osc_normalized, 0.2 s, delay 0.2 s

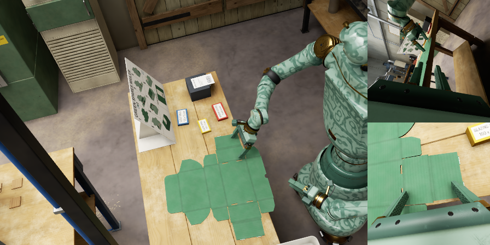R 552 -149 818, 53 -4 -85, -8 -100 0, 110. L 406 127 820, 47 -87 -10, -20 1 -98, 30. Base. Camera 882 823 2316, -7 -63 -78, -95 29 -15

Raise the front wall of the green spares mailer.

[0.000, 0.000, 0.000, 0.000, 0.000, 0.000, -1.00, 0.000, 0.000, 0.000, 0.000, 0.000, 0.000, 0.46, 0.000, 0.000, 0.000]
